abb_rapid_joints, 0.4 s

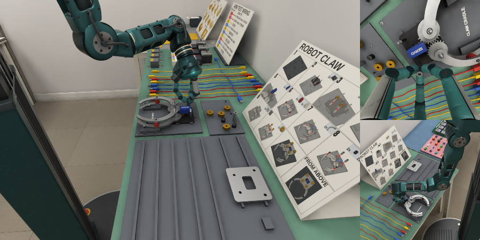R joints -9 4 90 -41 -97 -85, 407 -22 55, 3 -1 -100, -2 100 -1, 8, tips 0 -13 152, 11 6 153, -11 6 153. Torso joints 811. Base. Camera 17 -581 446, 43 69 -58, 84 -54 -2
MoveAbsJ [-9.3,3.9,90.1,-41.0,-97.0,-85.1], vmax, fine, tool0;
g_MoveTo 8.4;
Set_thumb [0.0,-12.7,152.2];
Set_index [10.7,6.2,152.7];
Set_middle [-10.8,6.2,152.5];
Set_torso [811.1];
Set_base [0.0,0.0,0.0];

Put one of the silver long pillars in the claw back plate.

MoveAbsJ [-9.3,4.1,87.7,-40.8,-95.2,-83.5], vmax, fine, tool0;
g_MoveTo 0.0;
Set_thumb [0.0,-5.1,148.4];
Set_index [0.7,-0.8,146.7];
Set_middle [-1.8,-1.8,146.5];
